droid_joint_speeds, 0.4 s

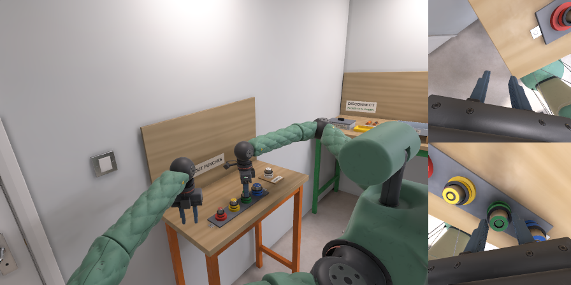R joints 105 40 -94 121 -77 89 -147, 624 -75 58, 0 0 -100, 73 -68 0, 44. L joints 107 61 -89 125 -74 98 -157, 598 268 107, 0 0 -100, -68 -74 0, 35. Torso joints 483. Base. Camera -59 674 673, 72 -61 -33, -67 -74 -9

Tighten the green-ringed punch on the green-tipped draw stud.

[0.00, 0.00, 0.00, 0.00, 0.00, 0.00, -0.03, 0.96, 0.00, 0.00, 0.00, 0.00, 0.00, 0.00, 0.00, 0.68, -0.001, 0.000, 0.000, 0.000]
